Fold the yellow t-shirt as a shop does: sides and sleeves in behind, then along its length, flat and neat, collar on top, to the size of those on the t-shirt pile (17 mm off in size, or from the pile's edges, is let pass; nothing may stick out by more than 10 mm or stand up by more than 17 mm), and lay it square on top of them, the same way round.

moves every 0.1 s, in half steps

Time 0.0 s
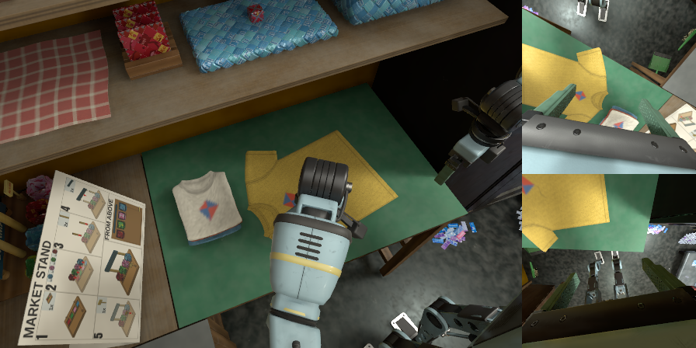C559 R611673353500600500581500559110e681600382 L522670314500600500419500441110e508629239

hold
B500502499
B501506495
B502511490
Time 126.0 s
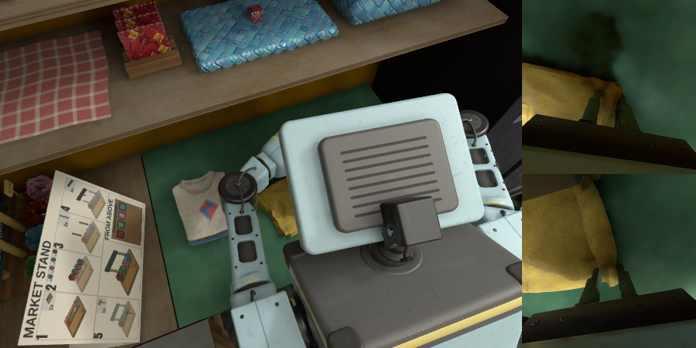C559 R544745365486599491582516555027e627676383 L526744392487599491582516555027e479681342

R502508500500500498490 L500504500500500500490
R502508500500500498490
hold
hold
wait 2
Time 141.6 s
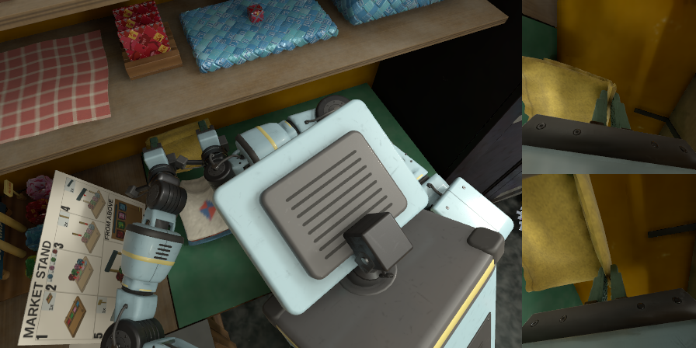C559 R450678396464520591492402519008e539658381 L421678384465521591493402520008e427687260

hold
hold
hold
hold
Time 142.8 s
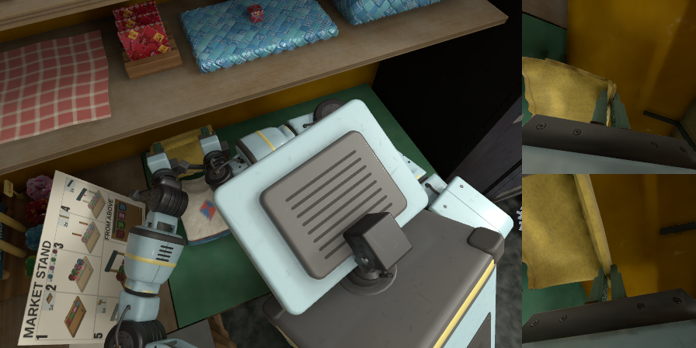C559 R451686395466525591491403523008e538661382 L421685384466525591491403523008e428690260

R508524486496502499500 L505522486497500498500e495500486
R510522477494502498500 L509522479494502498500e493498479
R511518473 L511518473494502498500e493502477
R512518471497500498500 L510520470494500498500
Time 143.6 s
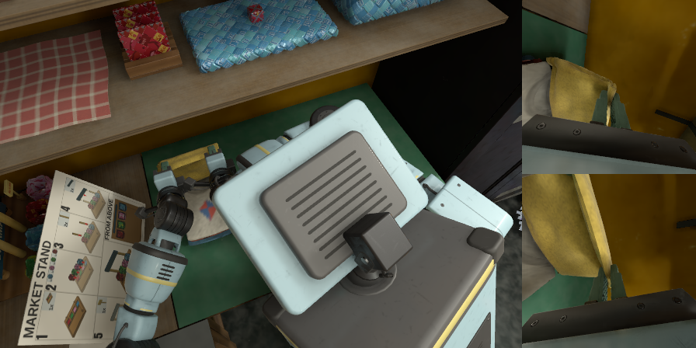C559 R456695385468533589489405530008e537666381 L425694373468532589489405530008e426693251

R510516475496500499500e497504498 L508514476495500496500
R510514477496500499500e494506495 L508514476497500498500
R509514482497500498500 L509514479496500499500
R507506485498500499500 L505504484
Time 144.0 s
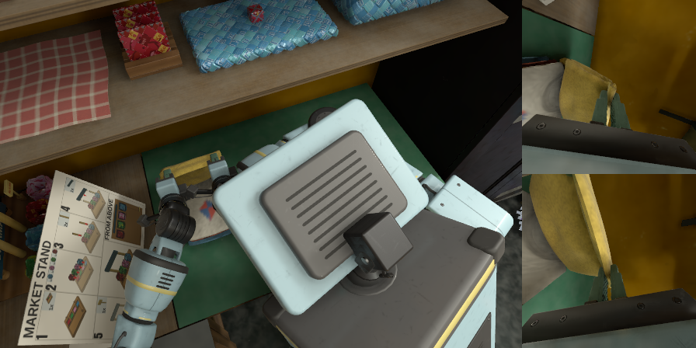C559 R458697380468535588488406533008e536667380 L427697369469535588488406533008e425693247

R506510489 L503510490
R502502494498502499500 L501502496498500499500
L500498497
hold
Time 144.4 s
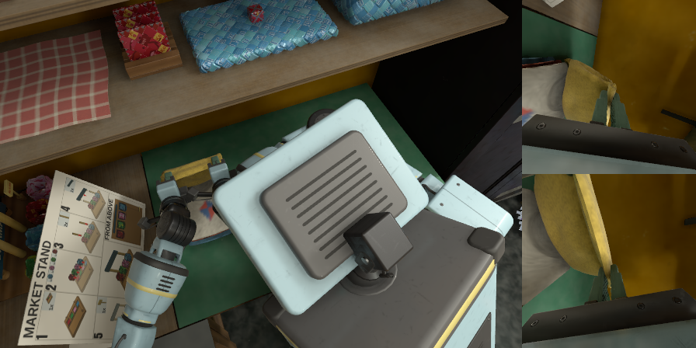C559 R458698379469536588488407534008e535667379 L427698368469536588488407534008e425693246

L500500500
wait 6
R501502498 L500502497
R502504497 L501502496
R503506492498500499500 L502504491
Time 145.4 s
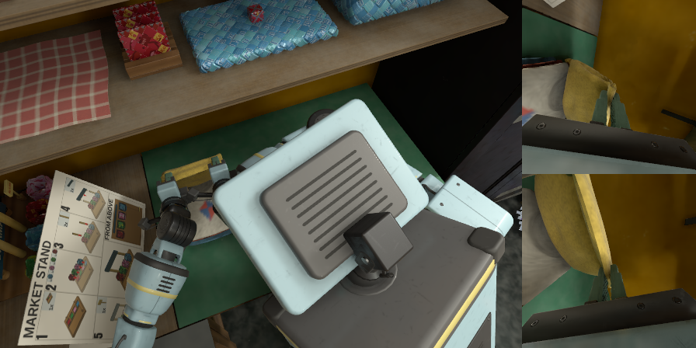C559 R458699378469536588488407534008e535668379 L428698367469536588488407534008e425694245

R504508488 L504508488498498499500
R507512485497500500500 L505512484496498499500
R509514482496500499500 L507514481496500499500e497496485
R510516477495500496500e495496494 L508518476497500498500e496496479
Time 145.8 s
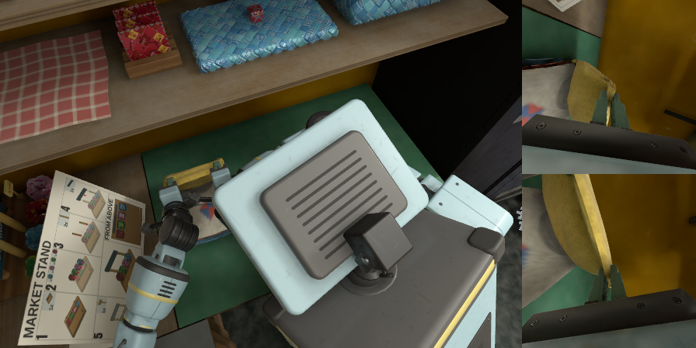C559 R460701375469538587487408536008e534669379 L429700364469538587487408536008e425694243

R509520472497500498500e492486491 L508520473497500498500
R509520472496500499500e490480487 L509522472494500498500
R511522473494500498500e491480488 L511522473494500498500
R511520473494500498500e491482488 L510520475496500499500
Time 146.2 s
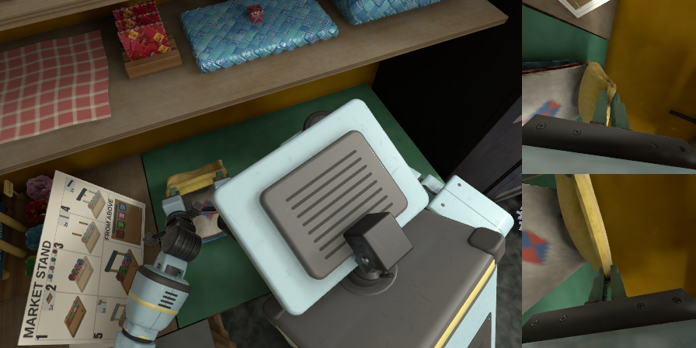C559 R462705369469541586486409539008e532665376 L431705358469541586486409539008e425694238

R511524473495500496500e490488487 L510524475494500498500
R510520475497500498500e489478484 L510520475
R510524475494500498500e489480484 L511524473494500498500
R510522475e489486484 L511524473494500498500
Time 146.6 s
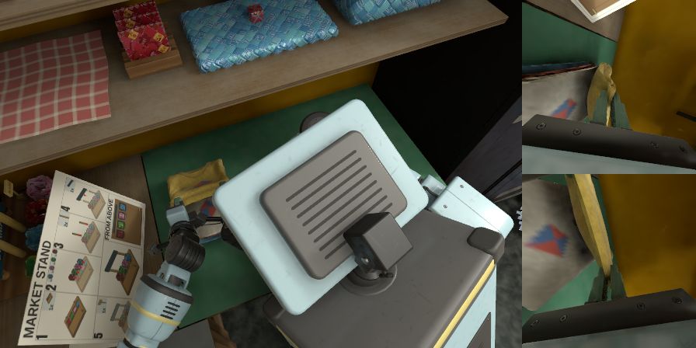C559 R464710363469545584485411542008e530662373 L433710352470545584485411542008e425696233

R510524475494500498500e487482480 L510522475494500498500
R510524475494500498500e489484481 L508524476
R511526476495500496500e487486480 L508528476497500498500
R511524476495500496500e487486480 L508524476494500498500
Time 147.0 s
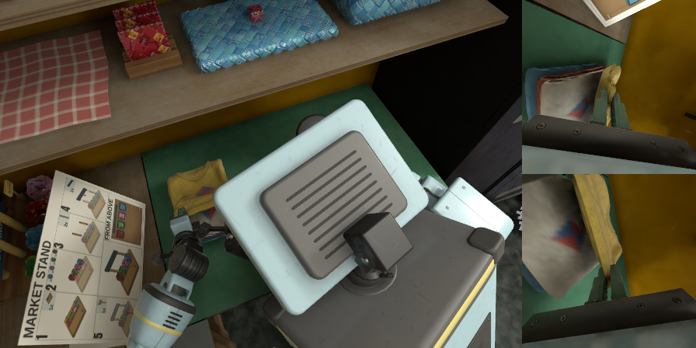C559 R466716358470548582483412545008e527659368 L436715347471548583484412545008e425697229

R508522476494500498500e489486479 L510524475
R510524475e487496480 L510524475496500499500
R511524476496502499500 L510524475494498498500
R510520477496502499500 L510518477
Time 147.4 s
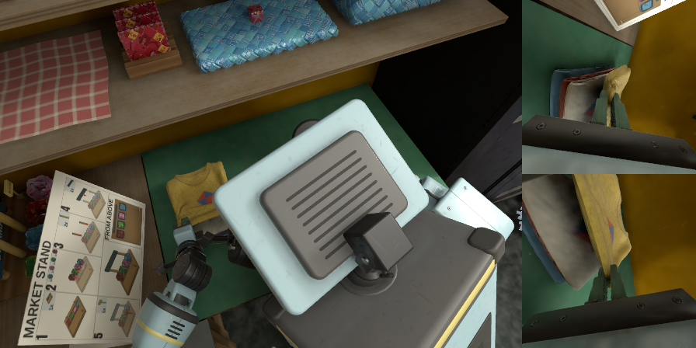C559 R468721352471551581483414548008e525658365 L438720341471551581483414548008e426697225

R507516481497500498500 L507516481498500499500
R505510484 L505512484498500499500
R505508486498500499500 L504510485
R505506491 L503506490498500499500
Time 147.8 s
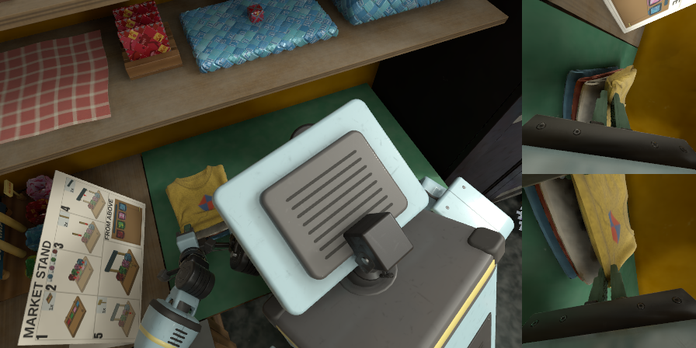C559 R470724349471552580482415549008e523660363 L439723337471552580482415549008e426698221

R502504494
hold
hold
hold
R503502500 L501502498
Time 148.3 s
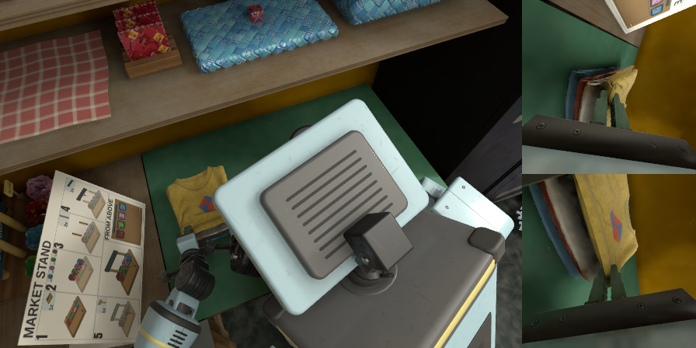C559 R470724348472553580482415549008e523661363 L439724337472553580482415550008e426698221

R504504498 L505504496502500501500
R505504496502500501500 L506504495
R508504496504500501500 L506504495503500502500e506516495
R507504498504500501500 L505504496e508520493
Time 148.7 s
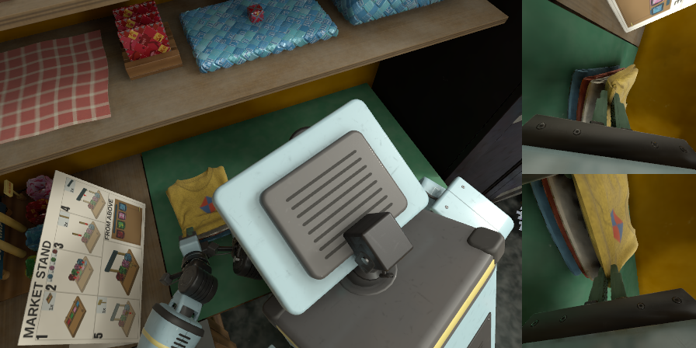C559 R471725347471551581482414548008e523661362 L441725336471551581483414548008e427700220

R504504498 L504504498503500500500e508518496
hold
R501502498500500500500
hold
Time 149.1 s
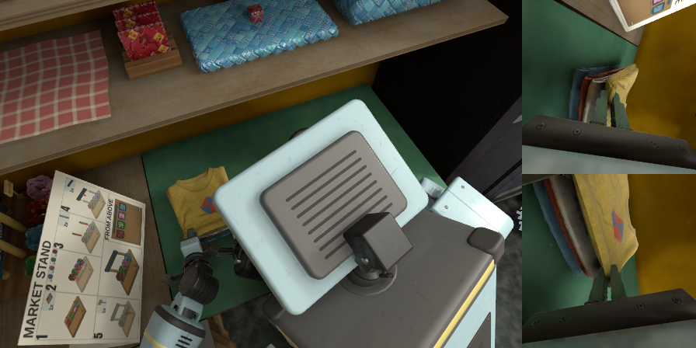C559 R472726347471550581483414547008e522662362 L441725336471550582483413547008e428702219

hold
R500500500500500500512 L500500500500500500512
hold
hold
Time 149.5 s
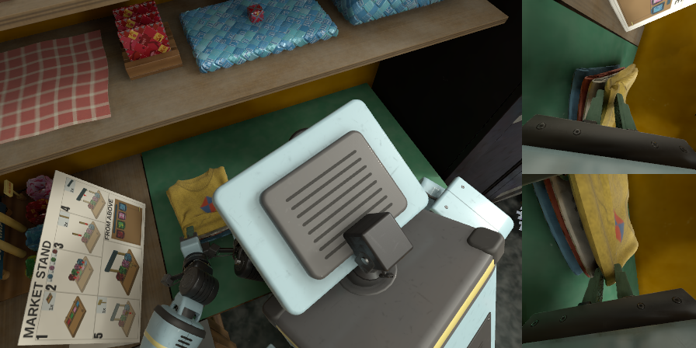C559 R472726347471550581483413547020e522662362 L441725336471550582483413547020e428702219

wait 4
R501498498 L500500497
R504498495 L501500496
R505498491e498488493 L503500492497500500500
R504500488497500500500e496486489 L505500486
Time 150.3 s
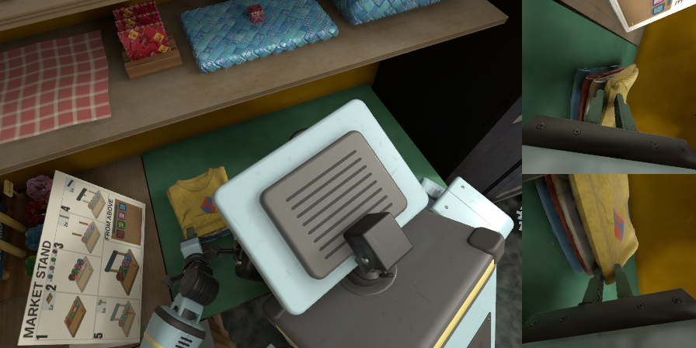C559 R472725346471550581483414547020e522661361 L441725335471551581483414548020e428702219

R505498484494500498500e498490493 L506498482496500499500
R507496478492500497500e498496496 L509496479492500497500
R507494478492500497500e500488497 L509492479491500495500
R509494479490500497500e500484497 L509494479488500496500
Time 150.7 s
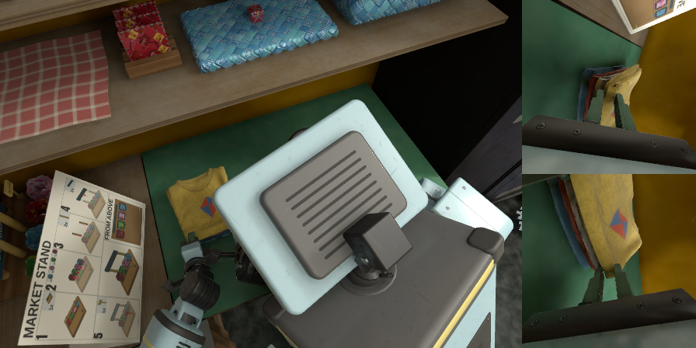C559 R474725342472555579481416552020e522659360 L443724331472555579481417552020e428700216

R509490479486500495500e504478498 L509492479488500496500e497486500
R509492479485500493500e506478502 L509492479486500495500e495484504
R506490482484500495500e506478505 L506490482485500493500e493480509
R504486485484500495500e509478507 L505486486484500495500e490478513
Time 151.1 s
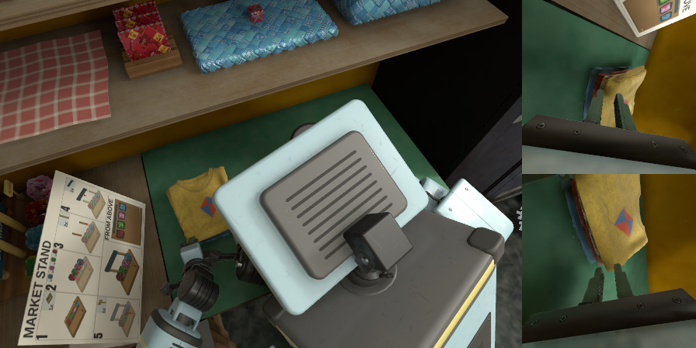C559 R475723337474564572478423560020e523654360 L445722326474564572478423560020e426696217

R504484488484500495500e510486510 L506486489482500494500
R504484488484500495500e512490517 L506482489483500492500
R505480491482500494500 L505478491482500494500
R503478492482500494500 L503476490482500494500
